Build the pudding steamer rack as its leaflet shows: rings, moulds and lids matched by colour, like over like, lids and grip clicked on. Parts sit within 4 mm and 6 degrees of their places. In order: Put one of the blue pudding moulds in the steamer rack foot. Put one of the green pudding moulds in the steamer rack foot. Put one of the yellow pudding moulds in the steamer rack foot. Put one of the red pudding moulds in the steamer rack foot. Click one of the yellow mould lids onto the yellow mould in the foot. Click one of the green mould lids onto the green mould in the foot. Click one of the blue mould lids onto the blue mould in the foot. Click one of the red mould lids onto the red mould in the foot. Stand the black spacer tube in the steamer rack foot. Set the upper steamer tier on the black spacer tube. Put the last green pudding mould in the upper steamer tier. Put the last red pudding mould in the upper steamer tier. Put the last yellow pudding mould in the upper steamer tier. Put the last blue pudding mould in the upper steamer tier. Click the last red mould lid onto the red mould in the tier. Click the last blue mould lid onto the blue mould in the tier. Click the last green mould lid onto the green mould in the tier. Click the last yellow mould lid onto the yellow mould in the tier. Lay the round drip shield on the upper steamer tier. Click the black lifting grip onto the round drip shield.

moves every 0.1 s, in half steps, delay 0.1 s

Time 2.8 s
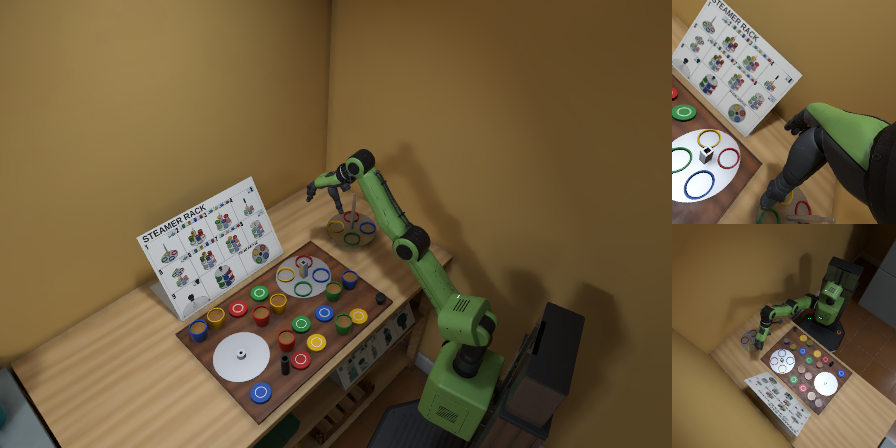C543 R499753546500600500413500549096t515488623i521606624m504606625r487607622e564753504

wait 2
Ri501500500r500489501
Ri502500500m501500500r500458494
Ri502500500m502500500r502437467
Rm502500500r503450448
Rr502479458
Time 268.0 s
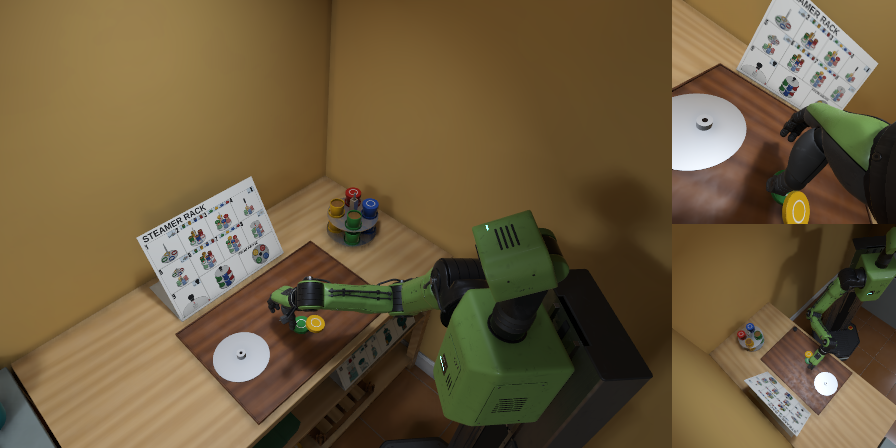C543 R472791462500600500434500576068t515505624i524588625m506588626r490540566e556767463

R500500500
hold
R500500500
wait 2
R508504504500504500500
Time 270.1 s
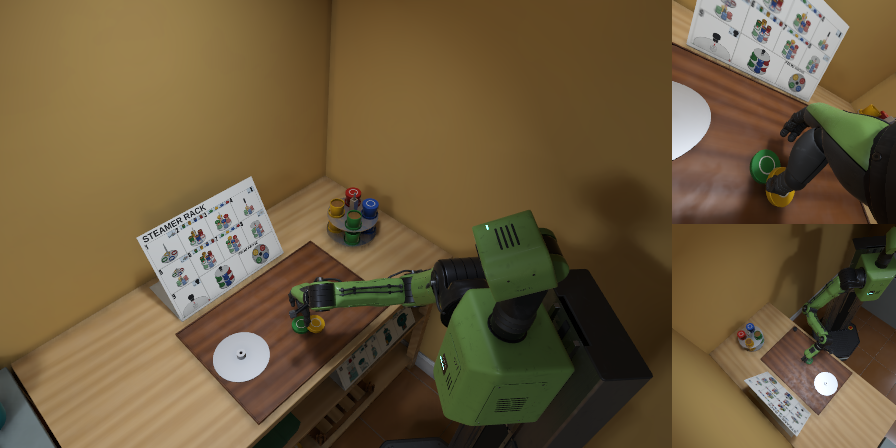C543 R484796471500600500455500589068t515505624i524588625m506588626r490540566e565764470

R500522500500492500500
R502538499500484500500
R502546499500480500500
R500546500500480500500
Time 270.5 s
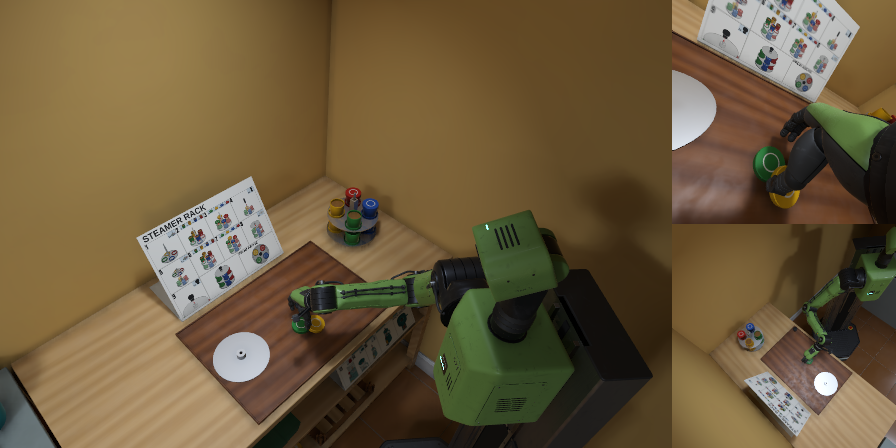C543 R484802471500600500448500585068t515505624i524588625m506588626r490540566e567764470

R500538500500484500500
R499530498500488500500
R499520498500490503500
R500510500
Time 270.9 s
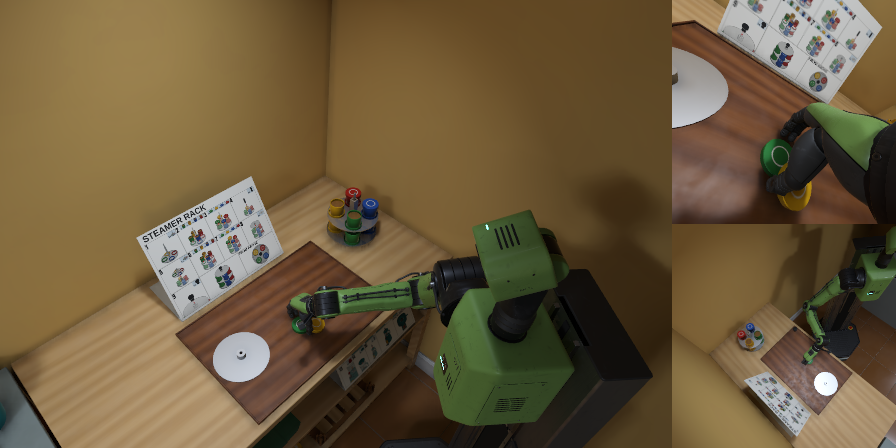C543 R484809471500600500439500579068t515505624i524588625m506588626r490540566e571765469

R503504500500498500500
Rm500501500
Rt500505500i500495500m500496500
Rt500513500i500487500m500488500
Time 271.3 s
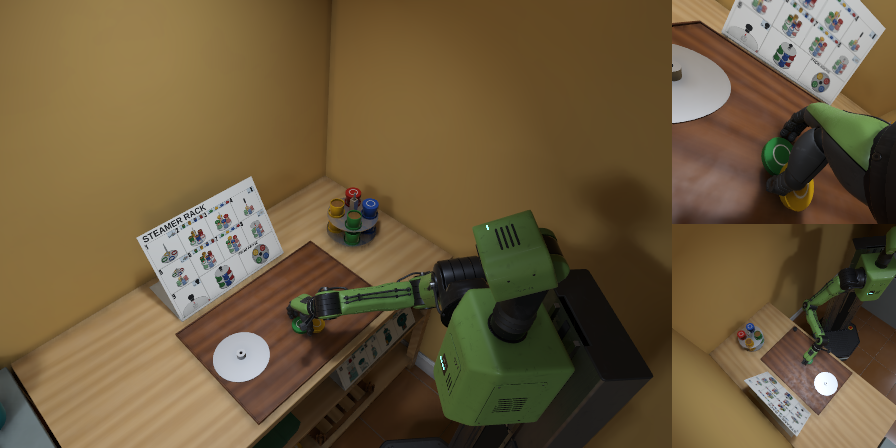C543 R484810471500600500437500578068t515505624i524588625m506589626r490540566e572765469

Ri500487500
Rt500511500i500488500m500488500
Rt501502500i499499500m500499500
R499502498t501510499i499497499m500497499r500500498
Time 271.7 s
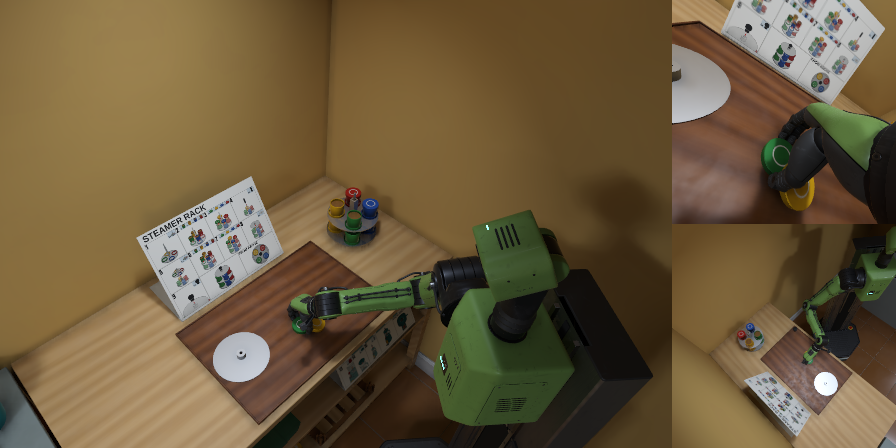C543 R484810471500600500437500578054t514511625i525579626m507579626r490540566e572765469

Rt502518498i498494499m500495498r500500497
Rt502519497i499492499m500493498
Rt501519497i499490499m500491498r500500497
Rr500500497
hold
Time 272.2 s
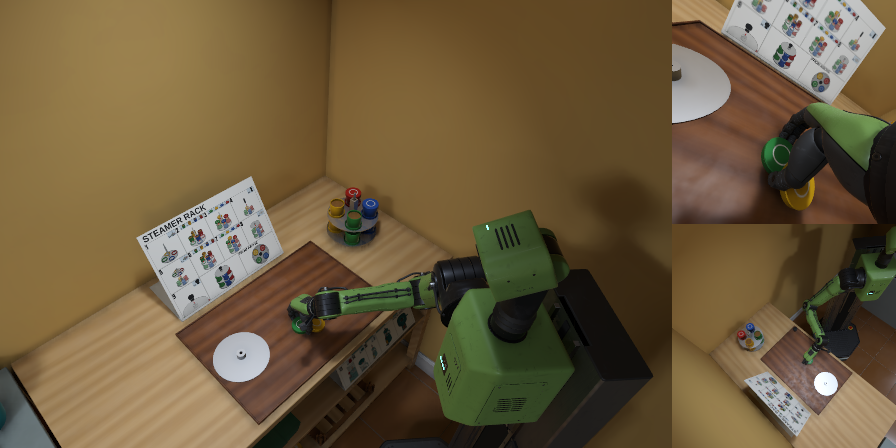C543 R484810471500600500437500578053t515512624i524580625m507580625r490540563e572765469

Rr500500497
hold
Rr500501497
hold
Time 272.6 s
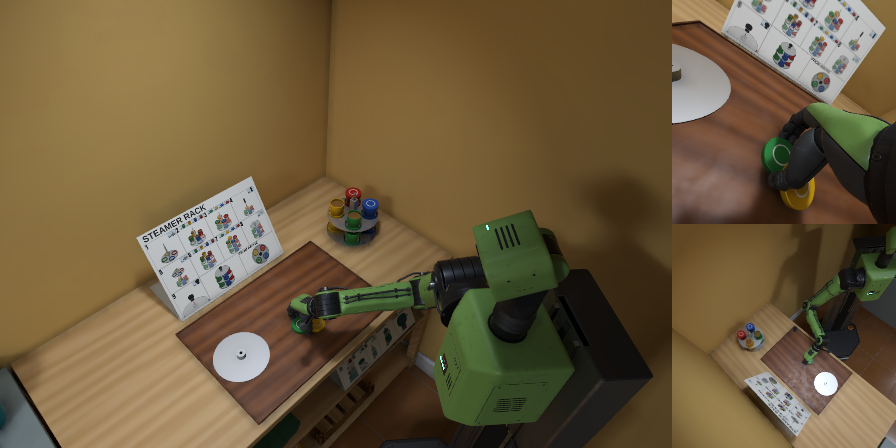C543 R484810471500600500437500578052t515512624i524580625m507580625r490540559e572765469

hold
Rr500501499
hold
R499502498
Rr499501499
hold
R499494498500504500500
R499482498500508500500
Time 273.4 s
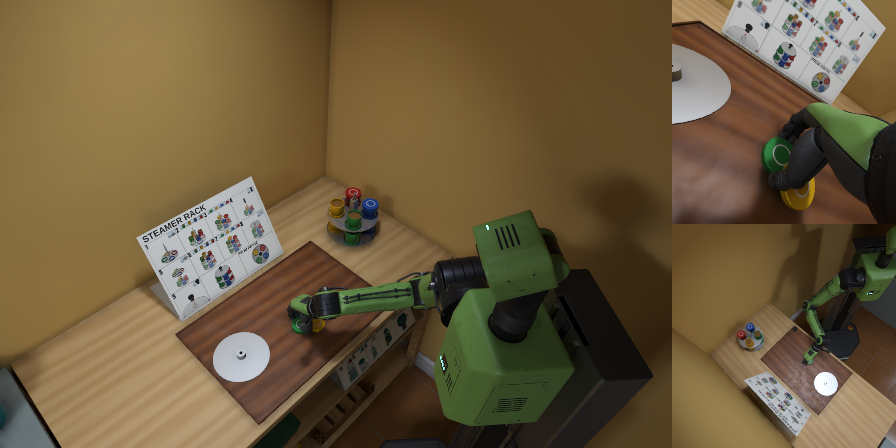C543 R484810471500600500438500578052t515512624i524580625m507580625r489543556e572765469

R499464498500516500500
R500446500500522500500
R500442500500524500500
R500454500500520500500
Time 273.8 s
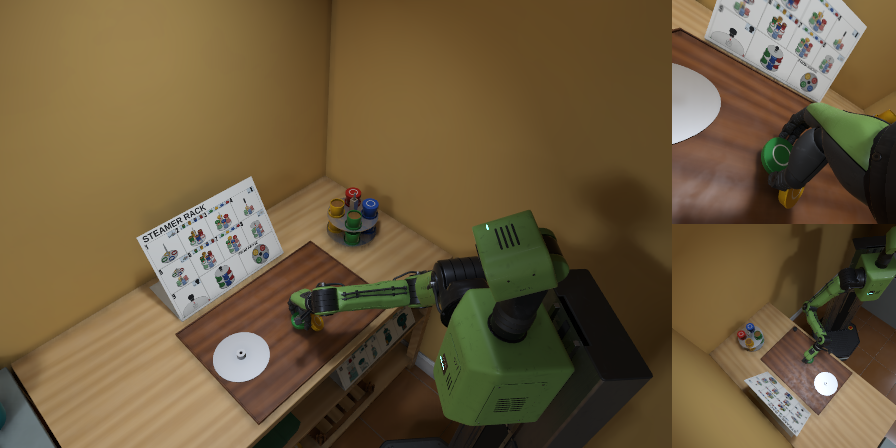C543 R484802471499600500448500585052t515512624i524580625m507580625r489543556e569765470

R500472500500512500500
R500488500
R500496500
hold
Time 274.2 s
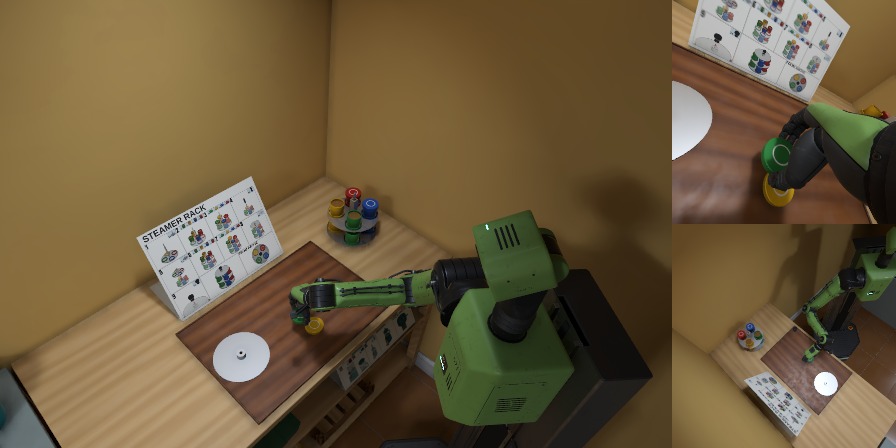C543 R484797471499600500454500589052t515512624i524580625m507580625r489543556e565764470

hold
B500500496
B500500483
B500500465
R504500502500502500500 B500500448
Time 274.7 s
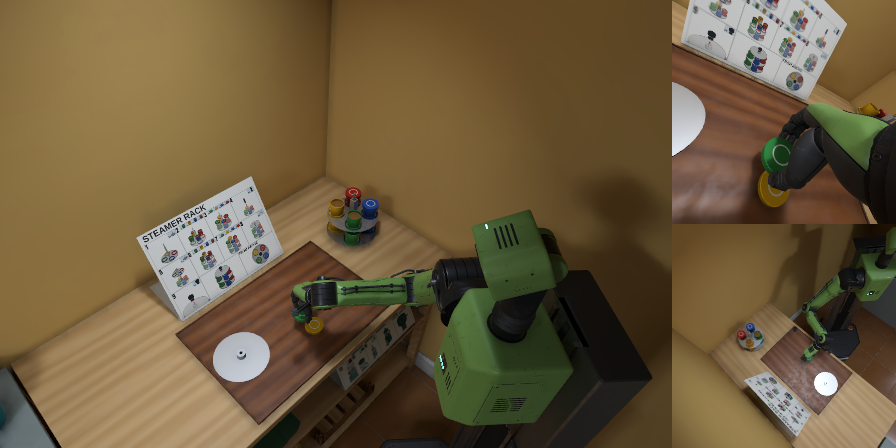C543 R486797474500600500457500590052t515512624i524580625m507580625r489543556e567764470

B500500438
B500500434
R500500500 B500500436
B500500444
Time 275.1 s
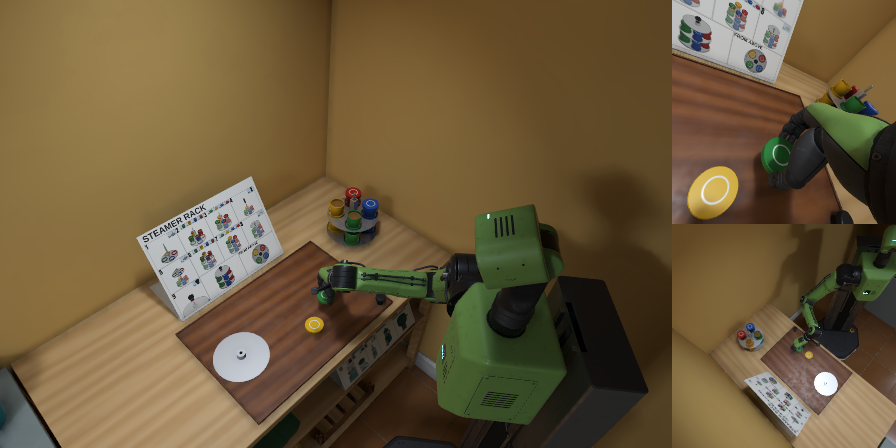C543 R505797492500600500475500597052t515512624i524580625m507580625r489543556e582764474

B500500457
B500500475
R497498500t500518498
R496498498
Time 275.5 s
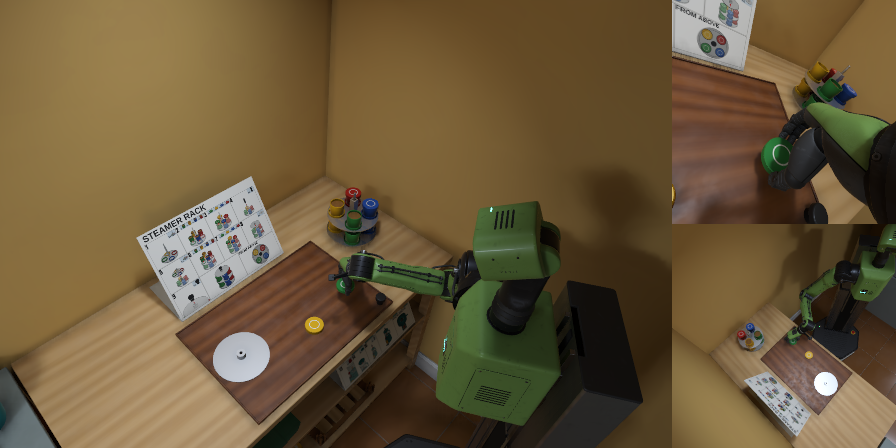C543 R518797501500600500485500599052t515512624i524580625m507580625r489543556e595764475

hold
hold
hold
R502492516504502499500
